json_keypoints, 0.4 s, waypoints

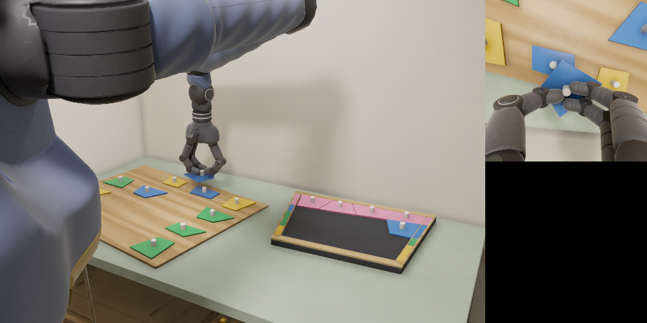R 902 -223 57, 3 1 -100, 36 93 2, 2, tips 0 -15 158, 15 14 161, -15 6 158. Base. Camera -517 -470 600, 94 8 -33, 8 -100 0
{"arm": {"points": [897.9, -224.4, 176.7, 897.7, -233.4, 56.5, 905.6, -212.6, 57.0], "thumb": [0.0, -14.8, 158.3], "index": [15.2, 14.0, 160.7], "middle": [-15.2, 5.9, 157.9]}, "base": [0.0, 0.0, 0.000]}

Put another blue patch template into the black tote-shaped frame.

{"arm": {"points": [840.9, -341.1, 176.5, 843.3, -350.5, 56.5, 839.5, -330.9, 56.5], "thumb": [0.0, -8.8, 155.3], "index": [15.2, 7.0, 156.8], "middle": [-15.2, 4.5, 158.0]}, "base": [0.2, -0.1, 0.000]}
